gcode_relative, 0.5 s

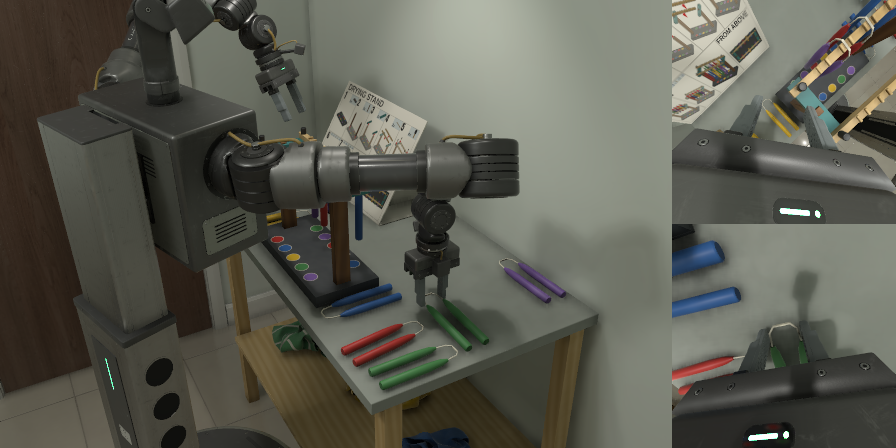R 413 -359 28, 0 0 -100, 96 -29 0, 43. L 476 141 318, 13 -40 -91, -95 -31 0, 58. Base. Camera -570 -1146 904, 59 65 -48, 72 -69 -4

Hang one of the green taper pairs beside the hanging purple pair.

T1 G91 G1 X-9.5 Y-33.6 Z74.1 A0.0 B0.0 C0.0 S40.5
